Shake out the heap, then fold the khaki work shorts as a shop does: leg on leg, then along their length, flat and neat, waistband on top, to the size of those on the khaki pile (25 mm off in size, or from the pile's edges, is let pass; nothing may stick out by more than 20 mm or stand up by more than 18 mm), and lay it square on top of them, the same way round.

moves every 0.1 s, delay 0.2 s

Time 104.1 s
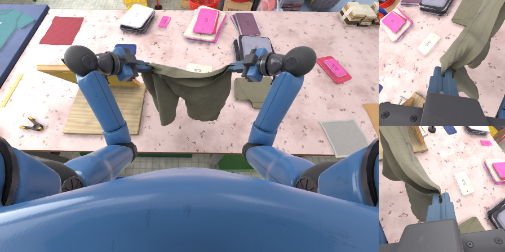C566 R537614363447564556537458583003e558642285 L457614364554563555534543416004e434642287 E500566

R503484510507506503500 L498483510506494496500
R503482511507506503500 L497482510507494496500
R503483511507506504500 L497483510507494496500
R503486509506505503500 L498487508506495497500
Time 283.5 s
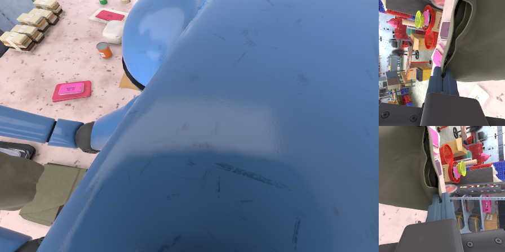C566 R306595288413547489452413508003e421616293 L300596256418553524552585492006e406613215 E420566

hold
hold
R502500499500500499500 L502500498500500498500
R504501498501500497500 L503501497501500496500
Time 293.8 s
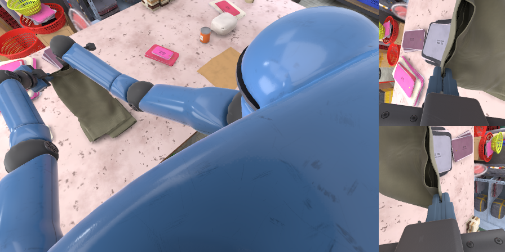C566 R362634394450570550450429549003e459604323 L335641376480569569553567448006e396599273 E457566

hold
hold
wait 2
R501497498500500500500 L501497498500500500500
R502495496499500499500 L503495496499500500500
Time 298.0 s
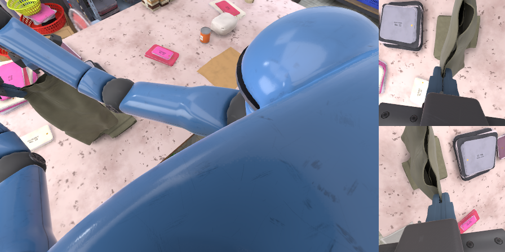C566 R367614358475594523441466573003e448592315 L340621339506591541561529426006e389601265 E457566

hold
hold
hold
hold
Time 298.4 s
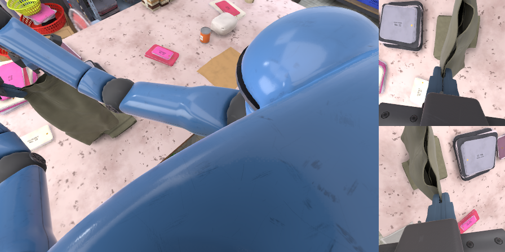C566 R367613358475594523441466573003e448592315 L340621339506591541561529426006e389601265 E457566

hold
hold
hold
hold
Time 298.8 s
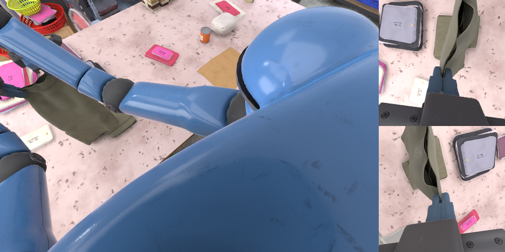C566 R367613358475594523441466573003e448592315 L340621339506591541561529426006e389601265 E457566

hold
hold
hold
hold
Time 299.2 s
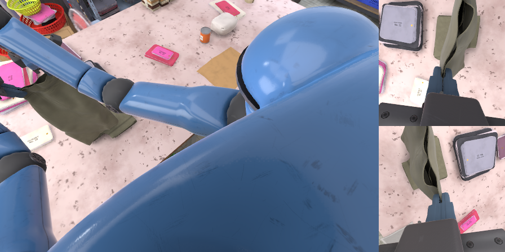C566 R367613358475594523441466573003e448592315 L340621339506591541561529426006e389601265 E457566

hold
hold
hold
hold
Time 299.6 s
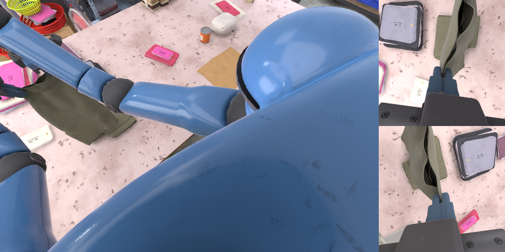C566 R367613358475594523441466573003e448592315 L340621339506591541561529426006e389601265 E457566

hold
R501502500 L501501500
R501504500 L500504500
R500507501 L500508500
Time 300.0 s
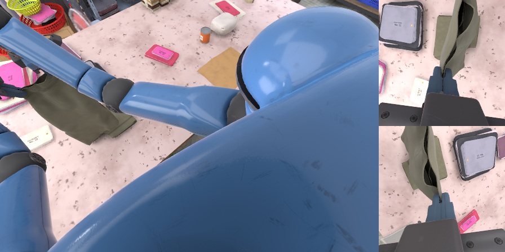C566 R367614358475594524441466573003e449592315 L340621339506591541561529426006e389601265 E457566

R500510502501500500500 L500509501501500500500
R499511503501500501500 L499510503502500501500
R499511504502499502500 L498511505
R498510507503499502500 L498510507502500502500
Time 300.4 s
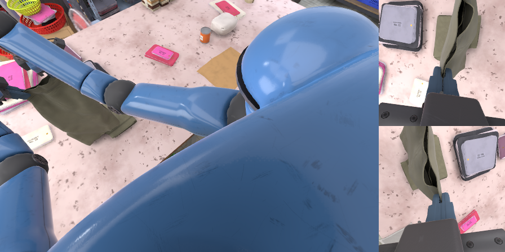C566 R366618359474593524441465573003e449594315 L340626340505591542560531426006e390603264 E457566

R497509510503500502500 L498508510503499503500
R497507512503499503500 L497508512504499502500
R497507512504499503500 L497507513504499502500
R497506512504499503500 L497506513504499503500
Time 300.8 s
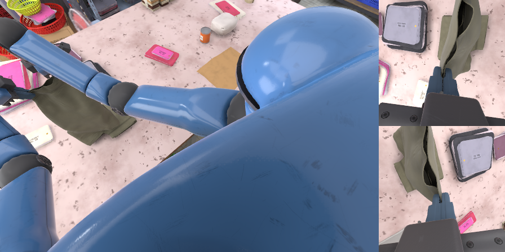C566 R365623363470591528441459570003e451597315 L339630345502589546560535428006e391604264 E457566

R497505513505499503500 L497505513504499504500
R498505513505499504500 L497504513505499504500
R498505513505499504500 L497504513505499503500
R498504514505499504500 L497504513505499503500
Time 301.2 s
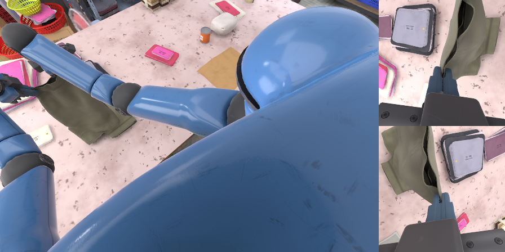C566 R364626369466588534442452566003e453599316 L337633351497586551559543432006e392605265 E457566

R497504514505499504500 L497504514505499504500
R497504513505499503500 L497504514505499504500
R497504513505499503500 L497504514505499504500
R498505513505499504500 L498504513506499504500
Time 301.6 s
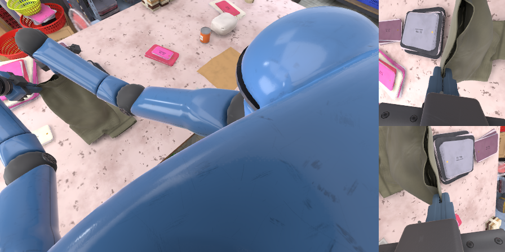C566 R362628375461583539444445562003e454601317 L335636357492582557558551436006e393605266 E457566

R498506513505499504500 L498505513506498504500
R498506513506499504500 L498506513505498504500
R498506513506499504500 L498506513505499504500
R498505513505499505500 L497505513506499504500
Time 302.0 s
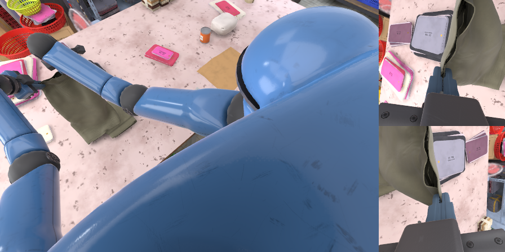C566 R361631381456578545446437556003e456603318 L334638363486576563556558441006e395606267 E457566

R498504513505499505500 L497503513506499504500
R497503512506499504500 L497502513506499504500
R496501512506499504500 L495500514506498505500
R495500513506498505500 L494499513506498505500
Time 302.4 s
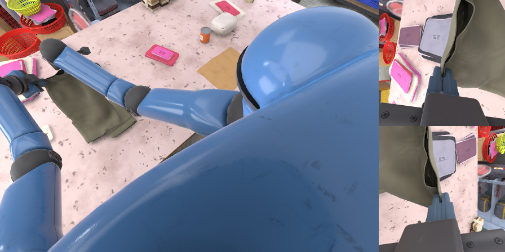C566 R360633387450571550450429550003e458606319 L333641369481570569553566447006e396605268 E457566

R495499513507498505500 L494499513507499505500
R495500512506499504500 L494499512506499504500
R495499510505499503500 L495499510505499504500
R496499507504499503500 L496498508504499503500
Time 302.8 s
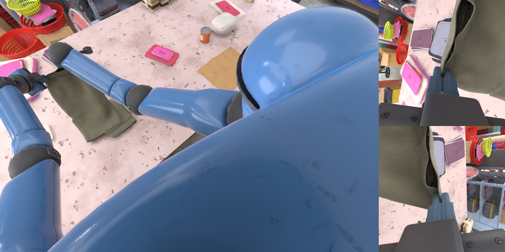C566 R357634393445563555453422542003e458605321 L330641375475562574550574454006e396602270 E457566

R497499505 L497498505503499502500
R499498503502500501500 L499498502
R500498500501500501500 L500499500501500501500
R501499499
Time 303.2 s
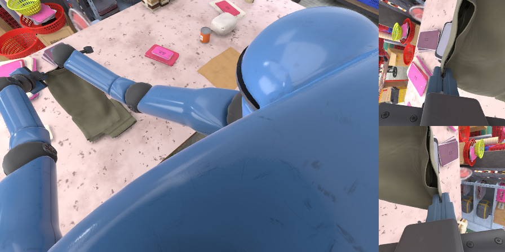C566 R356634396443559557455419539003e458604321 L329641378473559576548577458006e395600271 E457566

hold
hold
hold
hold
